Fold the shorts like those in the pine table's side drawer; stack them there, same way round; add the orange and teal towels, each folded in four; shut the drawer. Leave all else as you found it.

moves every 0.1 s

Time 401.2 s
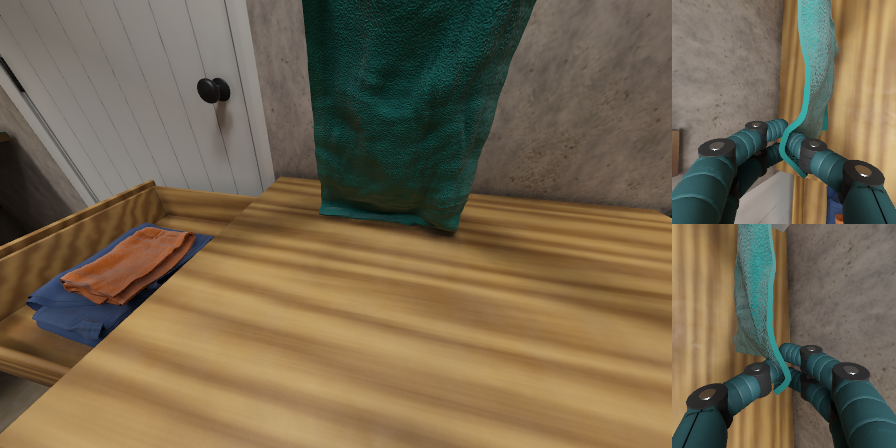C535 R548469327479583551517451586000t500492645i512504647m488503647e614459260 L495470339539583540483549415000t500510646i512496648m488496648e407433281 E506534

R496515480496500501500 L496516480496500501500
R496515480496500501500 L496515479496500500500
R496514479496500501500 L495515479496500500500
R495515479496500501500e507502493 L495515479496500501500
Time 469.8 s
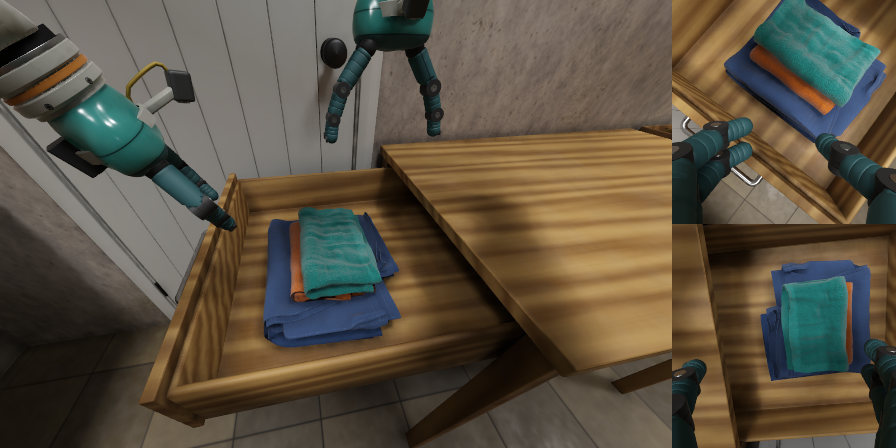C541 R515525332502599486401500486126t500425645i512574646m488574646e589469330 L459544309528591530572500431053t500535645i512466647m488465647e412466229 E457540

L489501493500497500500 B500500485
L489500493500497500500 B500500483
L488500492500496500500 B500500482
L488500492500496500500e492494491 B500500481
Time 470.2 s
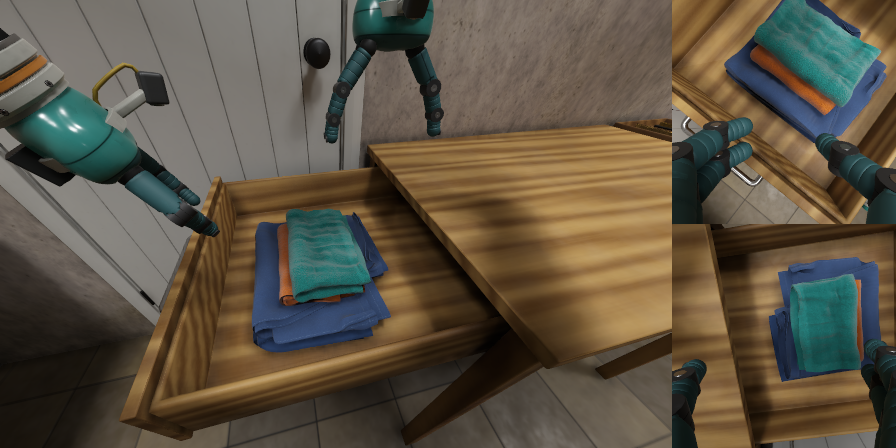C541 R515525332502599486401500486126t500425645i512574646m488574646e589469330 L454544306526591531576500435053t500535645i512466647m488465647e408465225 E457540

L487500491500496500500e492494490 B500500481
L487500490500496500500e492495489 B500500480
L486500489500496500500 B500500479
L486500489500496500500 B500500478
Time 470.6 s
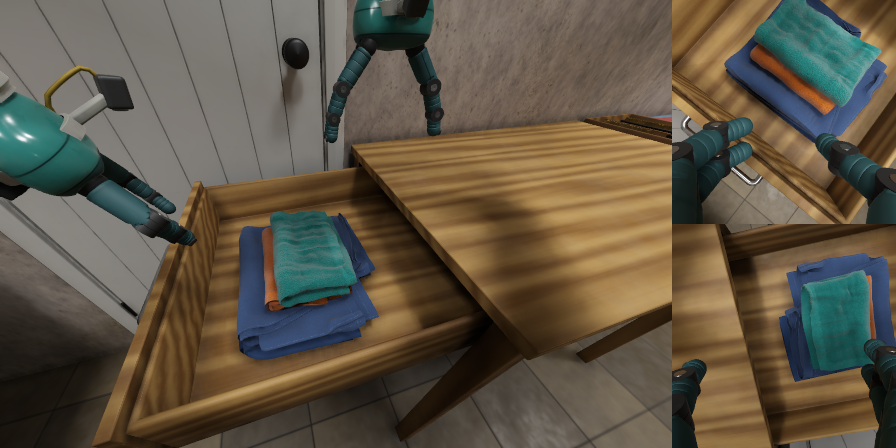C541 R515525332502599486401500486126t500425645i512574646m488574646e589469330 L449544302524591533579500439053t500535645i512466647m488465647e405463220 E457540

L486500489500496500500 B500500477
L485500489500495500500 B500500477
L485500488500495500500 B500500476
L486500487500495500500 B500500476
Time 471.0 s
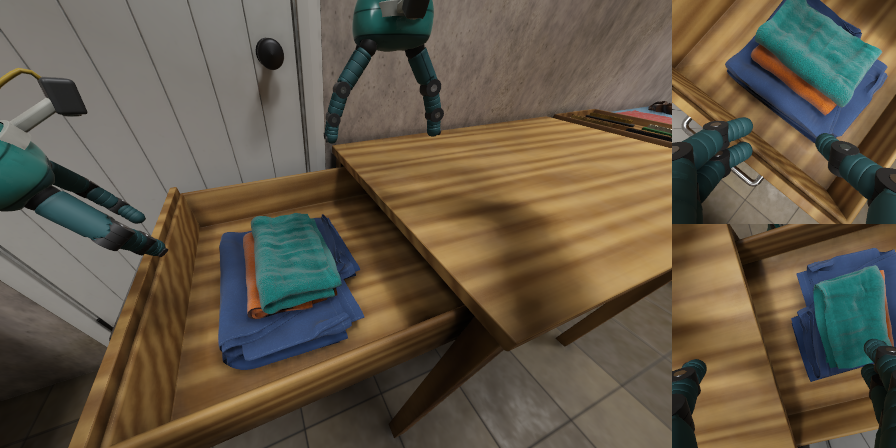C541 R515525332502599486401500486126t500425645i512574646m488574646e589469330 L442544297522591534583501445053t500535645i512466647m488465647e401462214 E457540

L486500486499495500500 B500500476
L485500486499495500500 B500500476
L485500486500495500500e493494485 B500500475
L486500486500495500500e493494485 B500500475
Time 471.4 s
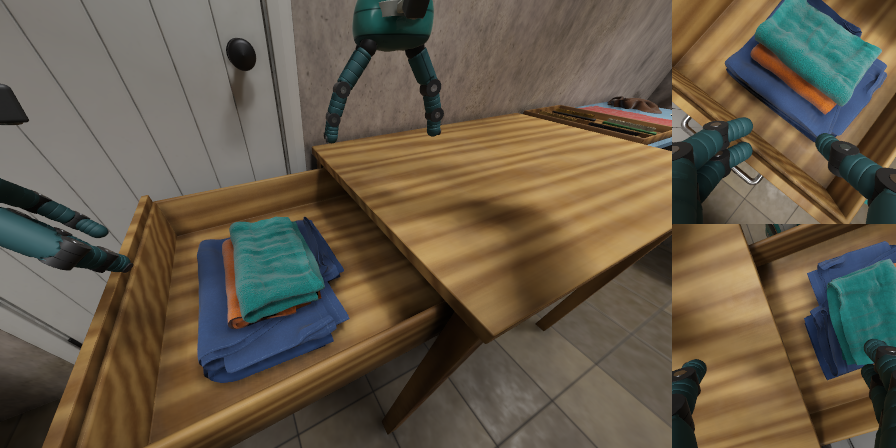C541 R515525332502599486401500486126t500425645i512574646m488574646e589469330 L436544291519591535587500451053t500535645i512466647m488465647e398460207 E457540

L487500486500495500500e493495484 B500500475
L487501485500495500500e494496484 B500500475
L487500484500495500500 B500500475
L487499485500495500500 B500500475
